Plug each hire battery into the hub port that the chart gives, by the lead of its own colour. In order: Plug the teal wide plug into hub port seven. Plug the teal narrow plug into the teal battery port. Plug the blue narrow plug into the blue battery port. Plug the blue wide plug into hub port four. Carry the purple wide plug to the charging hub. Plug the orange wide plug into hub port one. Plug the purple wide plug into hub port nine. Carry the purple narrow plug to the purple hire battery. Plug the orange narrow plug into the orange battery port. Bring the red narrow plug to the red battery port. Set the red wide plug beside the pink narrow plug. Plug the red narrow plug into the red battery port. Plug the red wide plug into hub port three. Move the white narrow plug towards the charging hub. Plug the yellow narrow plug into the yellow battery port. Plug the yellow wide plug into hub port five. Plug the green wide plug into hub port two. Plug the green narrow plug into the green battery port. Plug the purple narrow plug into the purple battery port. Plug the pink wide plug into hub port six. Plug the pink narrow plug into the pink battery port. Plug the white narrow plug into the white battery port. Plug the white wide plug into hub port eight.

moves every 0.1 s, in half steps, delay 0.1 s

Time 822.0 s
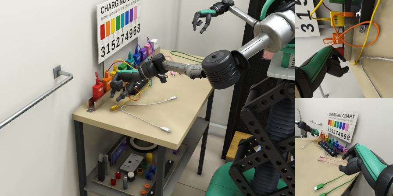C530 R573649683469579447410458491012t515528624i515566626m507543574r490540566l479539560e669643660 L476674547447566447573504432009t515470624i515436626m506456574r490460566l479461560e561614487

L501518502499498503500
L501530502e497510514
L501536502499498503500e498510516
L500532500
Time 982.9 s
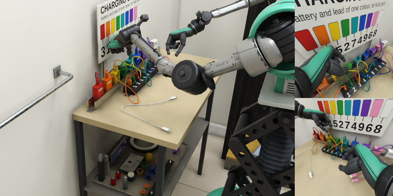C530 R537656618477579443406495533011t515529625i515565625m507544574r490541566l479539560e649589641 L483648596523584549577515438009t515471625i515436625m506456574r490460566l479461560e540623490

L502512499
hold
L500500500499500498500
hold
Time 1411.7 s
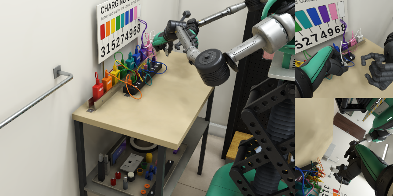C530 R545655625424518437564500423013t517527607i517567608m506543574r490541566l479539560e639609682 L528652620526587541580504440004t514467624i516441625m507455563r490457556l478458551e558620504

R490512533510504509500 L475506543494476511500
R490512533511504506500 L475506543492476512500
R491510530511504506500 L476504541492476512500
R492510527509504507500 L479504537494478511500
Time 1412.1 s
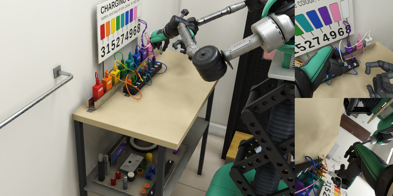C530 R543658633421519441561511422013t517527607i517567608m506543574r490541566l479539560e639608682 L522654631510591539590508456004t514467624i516441625m507455563r490457556l478458551e558622516

R494508520507502506500 L486504528495484509500
R497504512503502503500 L491502519498490505500
R498502505 L495500509499494503500
hold
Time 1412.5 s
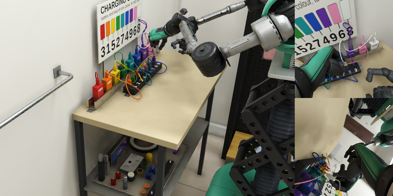C530 R541659637420518443559516421013t517527607i517567608m506543574r490541566l479539560e639608682 L518655636502593537593512466004t514467624i516441625m507455563r490457556l478458551e559622525

hold
R500498500
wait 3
L495500504499500503500
L490500507e495490509
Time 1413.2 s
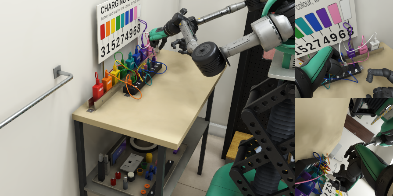C530 R541660637420519444559516421013t517527607i517567608m506543574r490541566l479539560e639608682 L518655636501593537593512466004t514467624i516441625m507455563r490457556l478458551e559623526

L482500514498500505500
L475500517497498508500
L472502521495498509500
L472502521495498509500
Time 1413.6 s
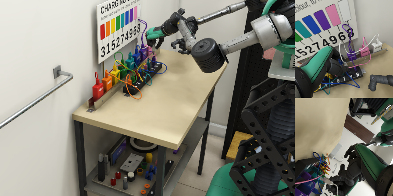C530 R541660637420519444559516421013t517527607i517567608m506543574r490541566l479539560e639608682 L514655639497594535593516467004t514467624i516441625m507455563r490457556l478458551e559621530

L478504519497500508500
L482510514496500506500
L490518507
L497522503
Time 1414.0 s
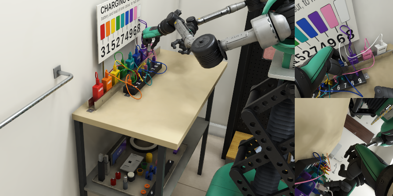C530 R541660637420519444559516421013t517527607i517567608m506543574r490541566l479539560e639608682 L509657642492595532592519466004t514467624i516441625m507455563r490457556l478458551e559619536

L500526500
L499526498
L500526500
L500522500
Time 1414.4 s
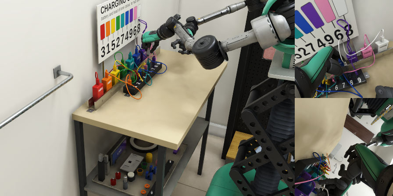C530 R541660637420519444559516421013t517527607i517567608m506543574r490541566l479539560e639608682 L508663643492595532592519466004t514467624i516441625m507455563r490457556l478458551e560620537

L500518500
L500512500
hold
hold
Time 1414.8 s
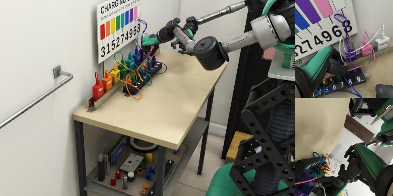C530 R541659637420519444559516421013t517527607i517567608m506543574r490541566l479539560e639608682 L508666643492594532592519466004t514467624i516441625m507455563r490457556l478458551e562622537

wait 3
L502502499
L503506497502500499500
L504512494503500497500
L505512491502500495500
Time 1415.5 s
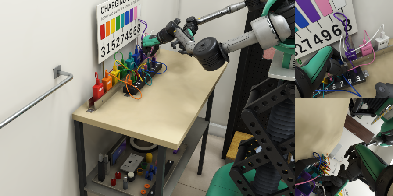C530 R541660637420519444559516421013t517527607i517567608m506543574r490541566l479539560e639608682 L509667642493594533592519467004t514467624i516441625m507455563r490457556l478458551e562622537

L507508491503502492500
L509506490503502492500
L510504487503500492500e494500481
L510504487503500492500
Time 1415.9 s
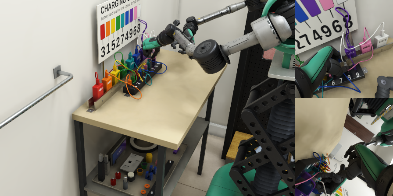C530 R541660637420519444559516421013t517527607i517567608m506543574r490541566l479539560e639608682 L511669640498594534593514466004t514467624i516441625m507455563r490457556l478458551e562624534

L509502490503502492500
L506502493
L503500497501500497500
hold
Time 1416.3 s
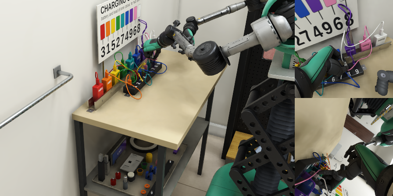C530 R541659637420519444559516421013t517527607i517567608m506543574r490541566l479539560e639608682 L512670639502593536593511466004t514467624i516441625m507455563r490457556l478458551e561624531

hold
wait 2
L500504500498500495500t502484495i503516494
L497506499497500493500
L498506501498500495500
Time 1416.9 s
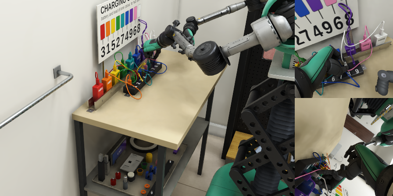C530 R541659637420519444559516421013t517527607i517567608m506543574r490541566l479539560e639608682 L512670638504593536594509466004t514467624i516442625m507455563r490457556l478458551e561624532

L500506500
hold
hold
hold
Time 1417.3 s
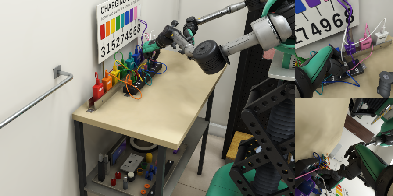C530 R541659637420519444559516421013t517527607i517567608m506543574r490541566l479539560e639608682 L512672638506594535594507466004t514467624i516442625m507455563r490457556l478458551e561623532

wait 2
L500504500t502481494i502518493
L500508500
L502510499t502480493i503519493
L501510497
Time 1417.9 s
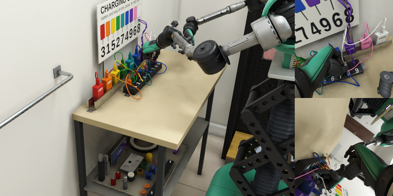C530 R541659637420519444559516421013t517527607i517567608m506543574r490541566l479539560e639608682 L512672639506594535594507466003t514467624i516442625m507455563r490457556l478459551e561624533

hold
hold
L499506498
hold
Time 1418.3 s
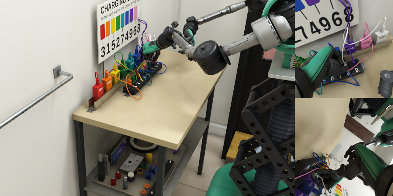C530 R541659637420519444559516421013t517527607i517567608m506543574r490541566l479539560e639608682 L512673639506594535594507466003t514466624i516441626m507455562r490457556l478459551e561624533

hold
L498510496t503473489i505526488
L498512496t504472488i506528487
L498514496t504471488
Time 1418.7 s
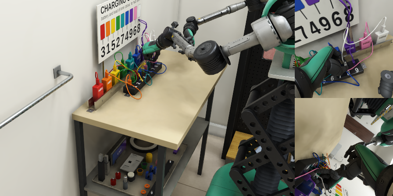C530 R541659637420519444559516421013t517527607i517567608m506543574r490541566l479539560e639608682 L512673638506594535594507466003t514466624i516441626m507455562r490457556l478459551e562624533

L498514496i506528486
L498514496
hold
hold
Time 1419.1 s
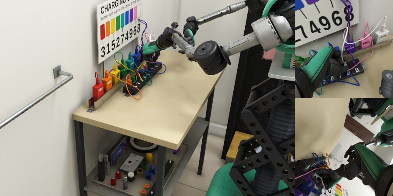C530 R541659637420518444559516421013t517527607i517567608m506543574r490541566l479539560e639608682 L512673638505594535594507466003t515466624i516442625m507455562r490457556l478458551e562624533

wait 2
L498516496t504466484i506532483
L498520496t505465483i507533482
L498520496
L497520497i506534482
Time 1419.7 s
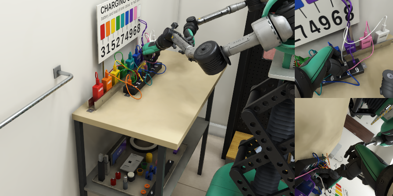C530 R541659637420518444559516421013t517527607i517567608m506543574r490541566l479539560e639608682 L512674638505594535594507466002t515466624i516442625m507455562r490457556l478458551e562624533

hold
hold
hold
hold
hold
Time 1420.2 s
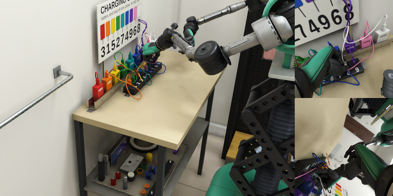C530 R542659637419518444559516421013t517527607i517567608m506543574r490541566l479539560e639608682 L512674638505594535594507466002t515466624i516442626m507455562r490457556l478458551e562624533

L498520495t504464482i507536480
L498524495
L498524495
L498526495
hold
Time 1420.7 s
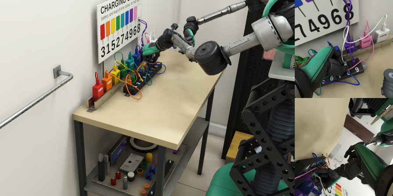C530 R542659637419518444559516421013t517527607i517567608m506543574r490541566l479539560e639608682 L512675638505593535594508466002t515466624i516442626m507455562r490457556l478458551e562624533

hold
hold
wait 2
L497512497
L495502498
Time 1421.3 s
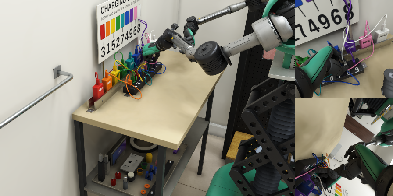C530 R542659637419518444559516421013t517527607i517567608m506543574r490541566l479539560e639608682 L512675638505593535594508465002t515465624i516442626m507455562r490457556l478458551e562625533

L496498500t505463481i508537479
L495494498
L497494497502500499500
hold
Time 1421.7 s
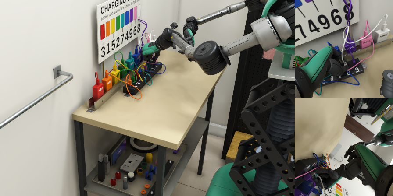C530 R541659637420519444559516421013t517527607i517567608m506543574r490541566l479539560e639608682 L512674638506594534594506466002t515466624i516442626m507455562r490457556l478458551e562624533

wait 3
L497498499t504466484i507533482m500500501r500500501
L497500499t502481493i503518492m500500503r500502504l500501501
Lt500499499i500499499m500500506r500502507l501502506
Lt500506500i499493500m500501506r500502508l500502505
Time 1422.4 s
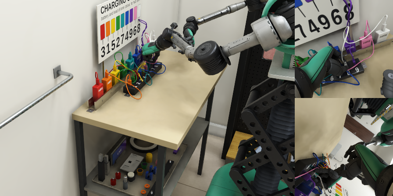C530 R541659637420519444559516421013t517527607i517567608m506543574r490541566l479539560e639608682 L511674638506594535594506466003t515466624i516441626m507455564r490458558l478459552e562624533

L495496498t500506500i499492500r500501507l500501504
L494490496t501506500m499500503r500501506l500500503
L496484495t500503500i500498500l500500503
L497480497t500501500m500500502r500500503
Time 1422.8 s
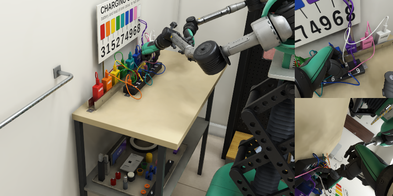C530 R541659637420519444559516421013t517527607i517567608m506543574r490541566l479539560e639608682 L511673638506594535594507466013t515473624i515434625m506456570r490460567l479461558e562624533

L498476496t500499500m500500502r500499500
L498474494m500500502r500500499
L498470490m500500502r500500498e487486486
L500466485l501500500
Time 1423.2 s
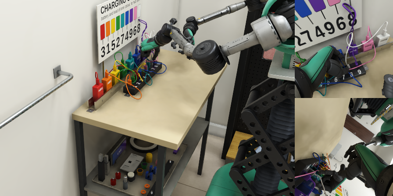C530 R541659637420519444559516421013t517527607i517567608m506543574r490541566l479539560e639608682 L510668637506593535594507466013t515472624i515434625m506456572r490460567l478461559e560623531

L501462482m500500502
L502462484
L501468487
L500478489
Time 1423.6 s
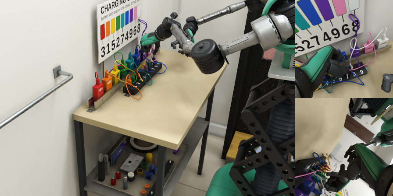C530 R541659637420519444559516421013t517527607i517567608m506543574r490541566l479539560e639608682 L510660634506593535594507466012t515472624i515434625m506456574r490460566l479461559e558620527

L500488496
hold
hold
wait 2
Rt500497500i500503500 L506494493500498500500t500504500i500496500
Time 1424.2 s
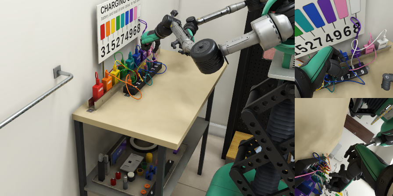C530 R541659637420519444559516421013t517527607i517567608m506543574r490541566l479539560e639608682 L510658633506593535594506466012t515472624i515434625m506456574r490460566l479461559e557620526

L511488484502496499500
L518480470502494499500
L524474459504492498500
L528468453503490497500
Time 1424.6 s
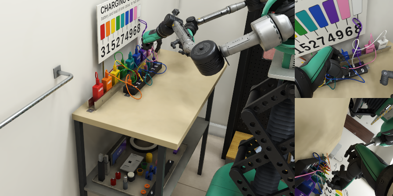C530 R541660637420519444559516421017t517524607i517570608m506543574r490541566l479539560e639608682 L512656630506593536595507468018t515476624i515430625m506456575r490460566l479461559e557620522

L529466450503490497500
L530468448503490497500
L526474445504488498500e502496445
L520484437504488498500
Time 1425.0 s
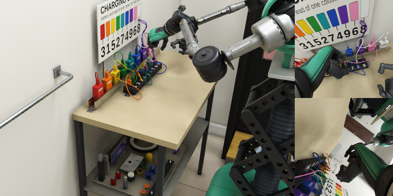C530 R541659637420519444559516421018t517524607i517570608m506543574r490541566l479539560e639608682 L517650621504592539597506475018t515476624i515430625m506456575r490460566l479461559e558621511

L515494428505488496500
L509502420505486496500
L506508414505486496500
R502498495500498500500 L506512414505486496500
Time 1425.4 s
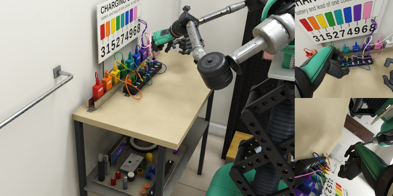C530 R541659637420519444559516421018t517524607i517570608m506543574r490541566l479539560e639608682 L521647605502590543599505486018t515476624i515430625m506456575r490460566l479461559e561621497

R505494491 L504512415505486498500
R508490483497496497500 L504512415504486498500e531470421
R513488479494492496500 L505512417503488497500
R514484472493490494500 L501516421503488497500
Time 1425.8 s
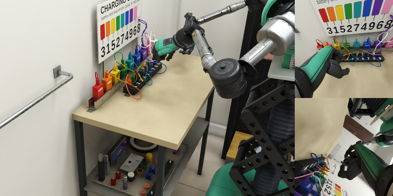C530 R542658635421519442560515422018t517524607i517570608m506543574r490541566l479539560e639608682 L522649586499589546600504496018t515476624i515430625m506456575r490460566l479461559e567617480

R516484471493492494500 L497522427503488497500
R513482470493492494500 L493524433504490498500
R514484472493490494500 L490526437504492498500
R514484472493490494500 L490526443504492498500
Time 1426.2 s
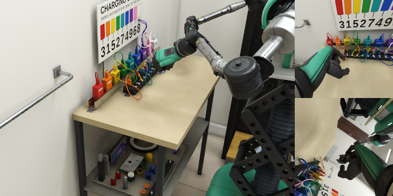C530 R545655629425519436566508425018t517524607i517570608m506543574r490541566l479539560e639607683 L522653571496588548600502504018t515476624i515430625m506456575r490460566l479461559e574610467

R513486475494492496500 L488526448504492498500
R509488481496494495500 L492520462502494499500
R506492489 L495512474500496500500
R504496494 L499506487
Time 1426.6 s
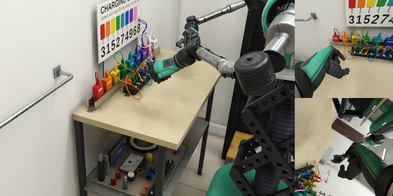C530 R548652624430519431570503429018t517524607i517570608m506543574r490541566l479539560e639607682 L520659560495586550600501510018t515476624i515430625m506456575r490460566l479461559e579603460

hold
hold
hold
hold
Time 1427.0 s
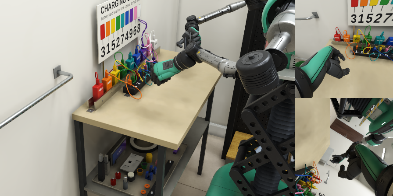C530 R549652623430519431571502429018t517524607i517570608m506543574r490541566l479539560e639607683 L519659559494586550599501510018t515476624i515430625m506456575r490460566l479461559e579602459

hold
hold
hold
hold
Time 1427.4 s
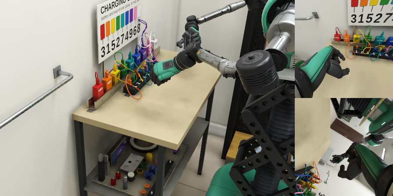C530 R548652623430519431571502429018t517524607i517570608m506543574r490541566l479539560e639607683 L519659559494586550599501510018t515476624i515430625m506456575r490460566l479461559e579602459

hold
hold
hold
hold
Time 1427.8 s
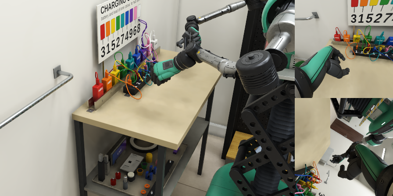C530 R548652623430519431571502429018t517524607i517570608m506543574r490541566l479539560e639607683 L519659559494587550599501510018t515476624i515430625m506456575r490460566l479461559e579602459

done
